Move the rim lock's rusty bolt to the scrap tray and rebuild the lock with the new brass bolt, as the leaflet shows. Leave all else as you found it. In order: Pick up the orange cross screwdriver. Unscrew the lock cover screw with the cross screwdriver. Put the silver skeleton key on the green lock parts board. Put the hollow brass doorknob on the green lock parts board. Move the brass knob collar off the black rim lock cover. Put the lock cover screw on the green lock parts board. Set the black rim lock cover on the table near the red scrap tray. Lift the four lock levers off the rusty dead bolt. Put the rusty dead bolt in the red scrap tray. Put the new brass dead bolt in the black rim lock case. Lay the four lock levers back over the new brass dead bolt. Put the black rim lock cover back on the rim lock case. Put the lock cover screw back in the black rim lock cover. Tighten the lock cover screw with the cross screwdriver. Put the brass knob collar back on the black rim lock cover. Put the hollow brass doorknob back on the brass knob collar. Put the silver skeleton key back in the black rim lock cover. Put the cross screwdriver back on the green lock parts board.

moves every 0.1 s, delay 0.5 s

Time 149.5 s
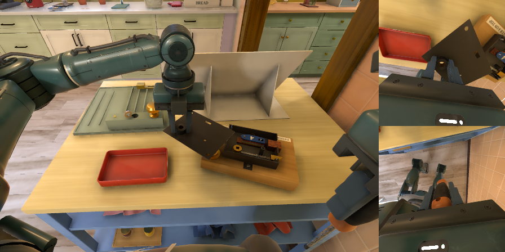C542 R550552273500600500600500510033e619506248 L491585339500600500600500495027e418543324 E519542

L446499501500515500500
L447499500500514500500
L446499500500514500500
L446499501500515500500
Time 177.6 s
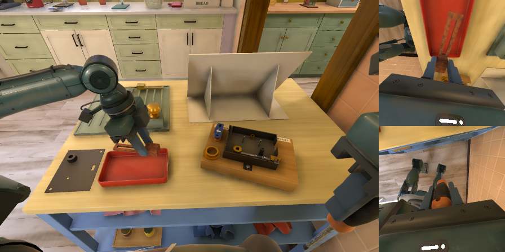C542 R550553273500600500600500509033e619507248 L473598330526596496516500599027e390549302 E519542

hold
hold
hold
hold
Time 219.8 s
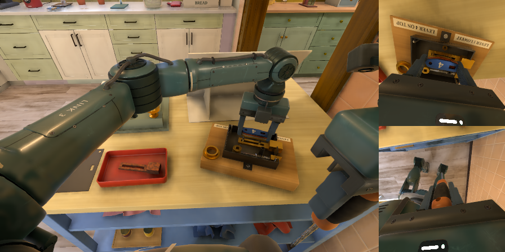C542 R545553274500600500599500515033e616505253 L550597346499600500595501470071e478543326 E519542

L500500500
L500502500
L500504499
L500505499
L499504500
L499504500
L500504500
L500505500
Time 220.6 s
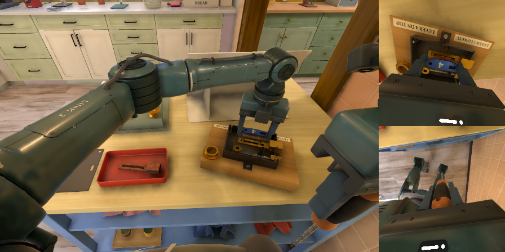C542 R545553274500600500599500515033e616505253 L550598346499600500595501470071e478543326 E519542

L500505500
L500504499
L500504499
L500504500
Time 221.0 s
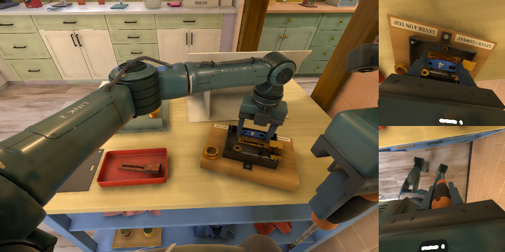C542 R545553274500600500599500515033e616505253 L550600346499600500595501470071e478544326 E519542

L500504500
L500504500
L500504500
hold
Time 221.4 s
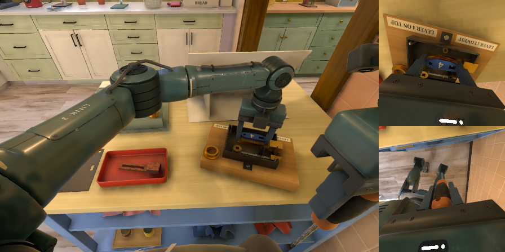C542 R545553274500600500599500515033e616505253 L550602346499600500595501470071e478546326 E519542

L500499500500500500500
hold
hold
hold
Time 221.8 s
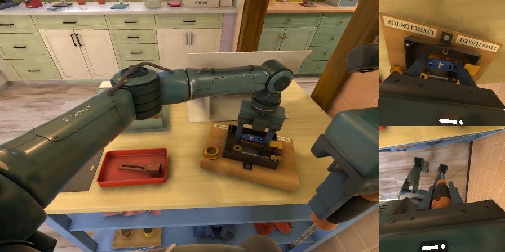C542 R545553274500600500599500515033e616505253 L550604346499600500595501470071e478547325 E519542

hold
hold
hold
L500500500500500500510
L500500500500500500506
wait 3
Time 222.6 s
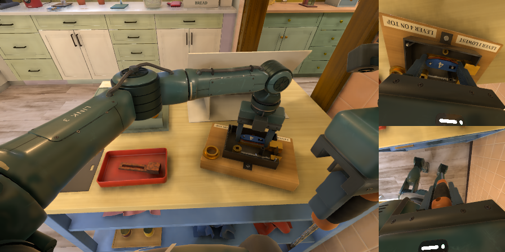C542 R545553274500600500599500515033e616505253 L550604346500600500595500470071e478547325 E519542

hold
L500491500
L500482499
L502475499500499500500
L504474499499495499460
L505484498497484498460
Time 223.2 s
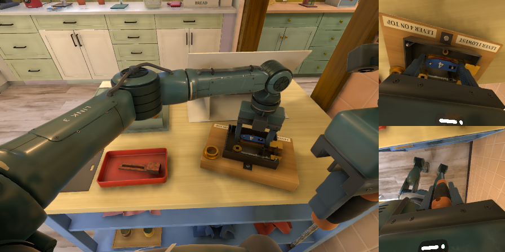C542 R545553274500600500599500515033e616505253 L550604346500600500595500470077e478547325 E519542

L506494497495472498462
L507499496494467497500
L509500497494467497500e501502499
L509500497494466497500e501499500
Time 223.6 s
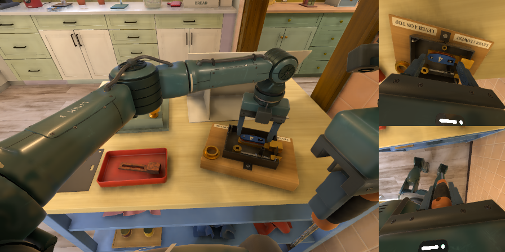C542 R545553274500600500599500515033e616505253 L551595346500600499596500473074e478542326 E519542

L510500497495466497500e499502500
L510500497495466497500
L510500497494466497500
L510500498494466497500
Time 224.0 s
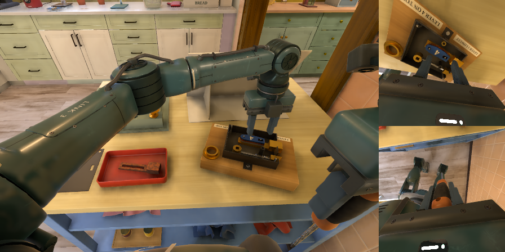C542 R545553274500600500599500515033e616505253 L554593344506600493598496519039e479543325 E519542

L510500498495466497500
L508500498495467497500
L506501499495470497500e492503502
L505505499497481498500e496502501
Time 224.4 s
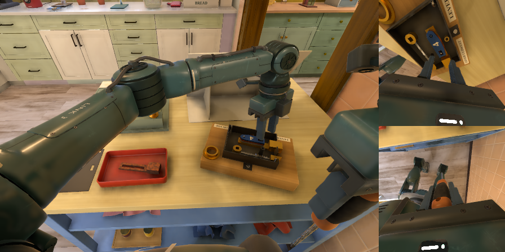C542 R545553274500600500599500515033e616505253 L558593343515598490576496565036e479545325 E519542

L504508499499493499500e502503500
L503507499
hold
hold
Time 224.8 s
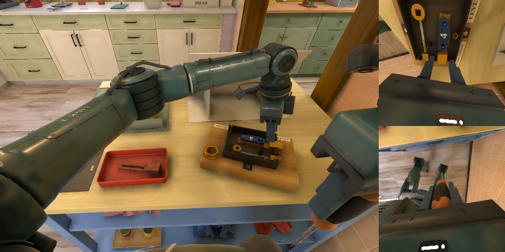C542 R545553274500600500599500515033e616505253 L562594342523597491536500593036e477547326 E519542

hold
hold
hold
hold
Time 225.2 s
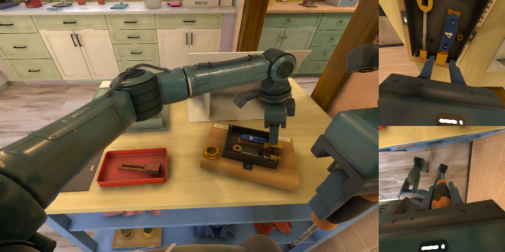C542 R545553274500600500599500515033e616505253 L563596342525597492530500596036e477548325 E519542

L500505500
L500511500
L500514500500501500500
L500514500
L500513500
L500510500
L500505500
L500502500
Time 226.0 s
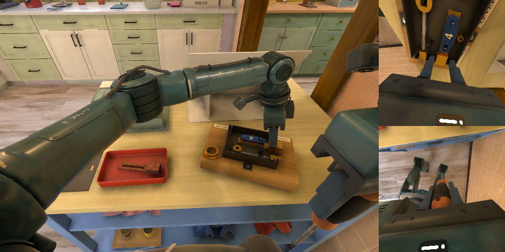C542 R545553274500600500599500515033e616505253 L563599342525597492530500595036e477550325 E519542

hold
L500500500500500500463
hold
hold
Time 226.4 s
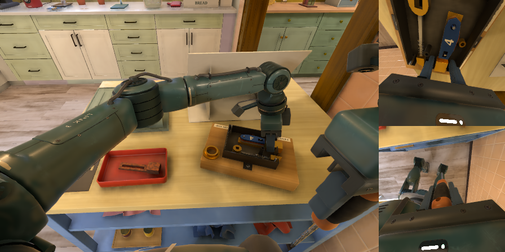C542 R545553274500600500599500515033e616505253 L563604342525597492531500595036e477552325 E519542

hold
hold
hold
hold
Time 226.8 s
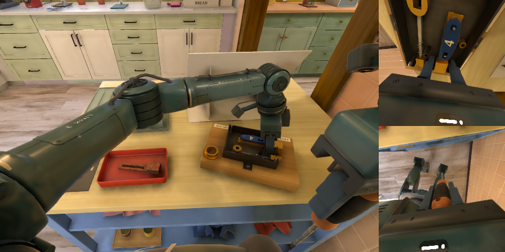C542 R545553274500600500599500515033e616505253 L563604342525597492531500595032e477552325 E519542

hold
L498500501
L496500501
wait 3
L499500500500500500510
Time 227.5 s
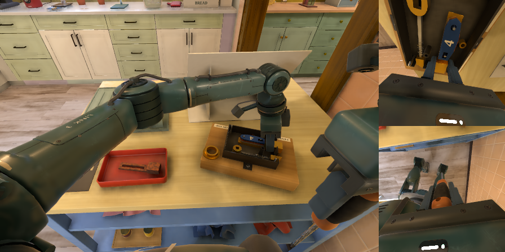C542 R545553274500600500599500515033e616505253 L563604342525597492531500595027e477552325 E519542

L499500500500500500509
hold
hold
hold
hold
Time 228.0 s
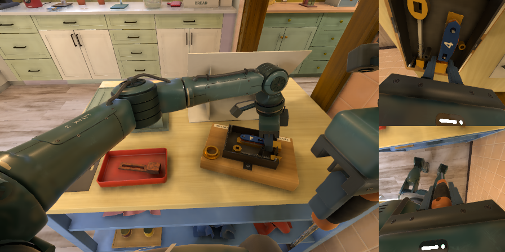C542 R545553274500600500599500515033e616505253 L562604342525597492531500595027e476552325 E519542

L500490500
L500480500
L500471500
L498467499500501501508e501481502
L486471499501504501500e489482506
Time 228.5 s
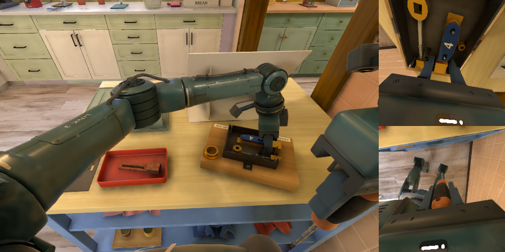C542 R545553274500600500599500515033e616505253 L562604342525597492531500595036e476552325 E519542

L472480499501507500500
L461491500502514500500
L454497500503521501500
L451501499503523501500
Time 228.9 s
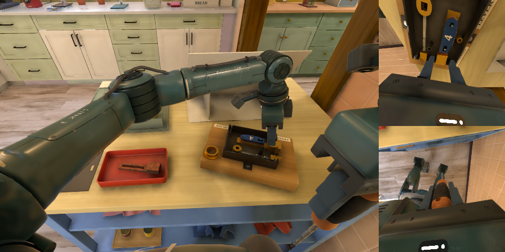C542 R545553274500600500599500515033e616505253 L561593342524597492531500595038e476546326 E519542

L446502498503522501500
L445502498503521501500e451501500
L444501499503522502500e452499497
L445501499503522502500e454499494
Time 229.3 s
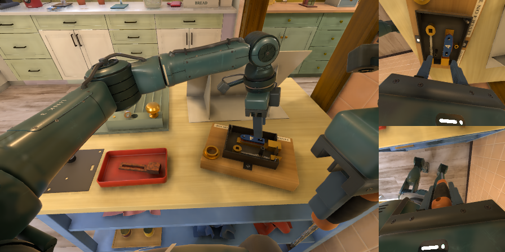C542 R545553274500600500599500515033e616505252 L546587342522597490550497587044e462545330 E519542

L445502499503522502500
L446501500503521501500
L446501499502521501500
L446501499502521502500
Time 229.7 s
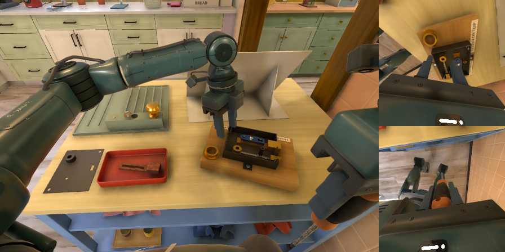C542 R545553274500600500599500515033e616505253 L522588341518598489575494566044e440546330 E519542

L445501500503522502500
L444501500503522501500
L444502499503522501500
L446501499503521502500
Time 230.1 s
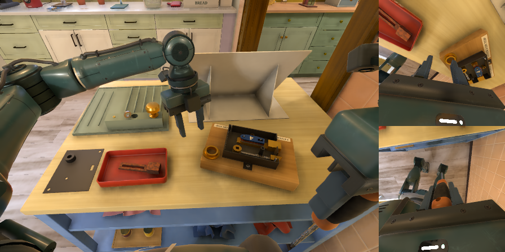C542 R545553274500600500599500515033e616505253 L498588341513598488592492538044e420546325 E519542

L446501499503521502500
L445501500503522501500
L446501500503522501500
L445501500503522502500
